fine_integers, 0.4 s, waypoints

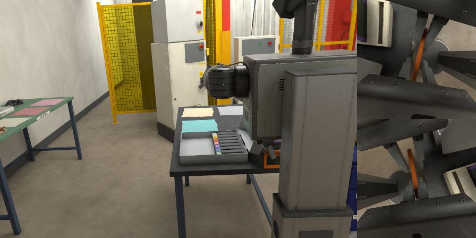R 282 -34 83, -1 57 -82, 100 1 0, 9. L 282 13 84, 0 -34 -94, -100 -1 0, 28. Base. Camera -895 367 662, 95 6 -31, 4 -100 -6
28212,-3407,8269,-18661,-18786,-5808,869,28153,1271,8380,20424,-20228,3517,2795,0,0,0

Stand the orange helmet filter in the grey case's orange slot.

28225,-3383,8273,-18657,-18779,-5814,705,28162,1283,8385,20423,-20223,3528,1803,-1,0,-2
